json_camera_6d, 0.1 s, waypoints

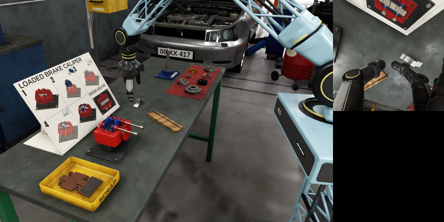R -165 -75 1211, -1 86 51, -5 -51 86, 13, tips 0 -19 175, 30 124 157, 0 17 178, -30 124 157. Base. Camera 620, 2 -87 -48
{"arm": {"position": [-0.165, -0.075, 1.211], "rotation": [-0.998, 0.021, -0.051, -0.054, -0.506, 0.861], "gripper": 0.013, "thumb": [0.000, -0.019, 0.175], "index": [0.030, 0.124, 0.157], "middle": [0.000, 0.017, 0.178], "ring": [-0.030, 0.124, 0.157]}, "base": [0.000, 0.000, 0.000]}

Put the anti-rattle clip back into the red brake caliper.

{"arm": {"position": [-0.148, -0.093, 1.288], "rotation": [-0.962, -0.143, 0.230, 0.271, -0.474, 0.838], "gripper": 0.013, "thumb": [0.000, -0.019, 0.175], "index": [0.030, 0.124, 0.157], "middle": [0.000, 0.017, 0.178], "ring": [-0.030, 0.124, 0.157]}, "base": [0.000, 0.000, 0.000]}
